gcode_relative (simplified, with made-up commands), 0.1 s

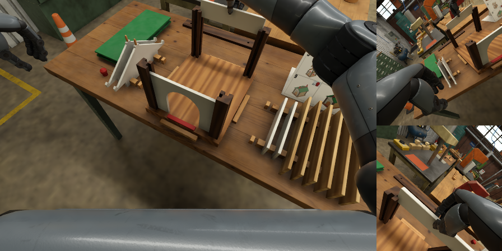R 779 -148 277, 1 -3 -100, 91 -41 2, 3, tips 16 36 123, 24 57 124, 6 56 124, -13 54 121. L 477 382 310, 0 0 -100, -91 42 0, 22, tips 17 -27 124, 25 -66 125, 6 -66 124, -14 -66 121. Base. Head 0 60. Camera 117 0 615, 50 0 -87, 0 -100 0

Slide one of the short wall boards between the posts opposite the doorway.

T1 G91 G1 X-0.5 Y0.0 Z-13.9 A0.4 B0.3 C0.0 S0.0
